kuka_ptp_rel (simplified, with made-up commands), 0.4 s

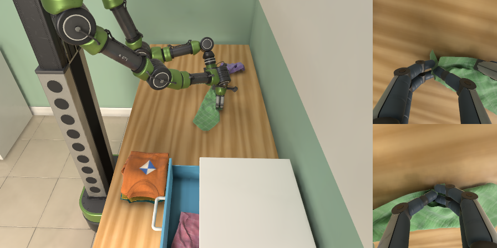R joints -29 38 40 36 -58 111, 601 131 795, 0 -3 -100, -11 -99 3, 0, tips 0 -5 139, 12 8 143, -12 7 142. L joints 10 10 89 36 -90 86, 576 255 837, 19 10 -98, 14 -99 -8, 0, tips 0 5 142, 12 -8 145, -12 -6 144. Torso joints 663. Base. Camera 472 -1086 1765, -3 74 -67, 100 3 -1

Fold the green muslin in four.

R: PTP_REL {A1 -0.38, A2 0.78, A3 -1.33, A4 -0.54, A5 0.46, A6 0.28}
R: SET_thumb({thumb_x 0.0, thumb_y 7.2, thumb_z -3.6})
R: SET_index({index_x 0.0, index_y -7.7, index_z -2.4})
R: SET_middle({middle_x 0.0, middle_y -8.3, middle_z -2.2})
